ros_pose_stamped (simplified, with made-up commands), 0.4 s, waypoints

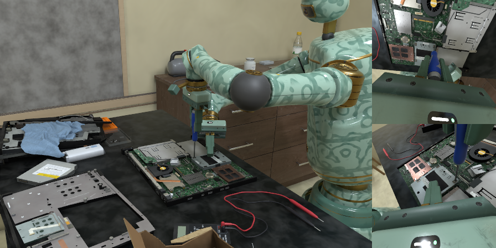R 482 212 35, -21 83 -52, 97 24 0, 0. L 527 234 133, 0 -1 -100, 62 -79 0, 24. Camera 288 1239 532, 24 -90 -36, -96 -26 1
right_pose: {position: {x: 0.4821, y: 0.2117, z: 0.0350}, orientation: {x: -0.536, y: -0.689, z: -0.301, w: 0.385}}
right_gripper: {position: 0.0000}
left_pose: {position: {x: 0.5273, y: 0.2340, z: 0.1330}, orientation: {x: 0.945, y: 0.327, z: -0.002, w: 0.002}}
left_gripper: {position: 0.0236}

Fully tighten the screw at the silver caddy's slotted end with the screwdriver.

right_pose: {position: {x: 0.4826, y: 0.2125, z: 0.0309}, orientation: {x: -0.538, y: -0.690, z: -0.298, w: 0.382}}
left_pose: {position: {x: 0.5272, y: 0.2342, z: 0.1370}, orientation: {x: 0.933, y: 0.360, z: -0.003, w: 0.002}}
left_gripper: {position: 0.0000}
